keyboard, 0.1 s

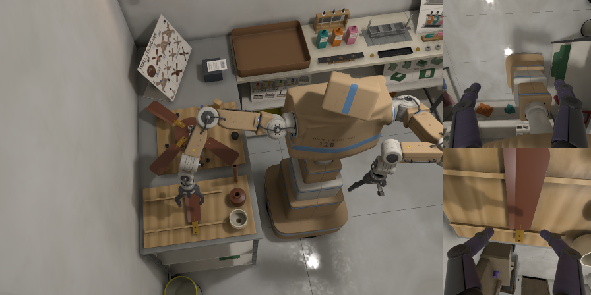R -257 1640 542, -5 96 -28, 99 9 13, 82, tips 0 -49 146, 0 49 147. L 544 1533 566, 0 100 0, -99 0 -12, 126, tips 0 75 146, 0 -74 147. Base. Camera 1754, -6 89 45, 100 7 0

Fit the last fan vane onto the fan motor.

R> d1 f10 w1 e1 x4 thumb 0 4 0 index 0 -4 -1
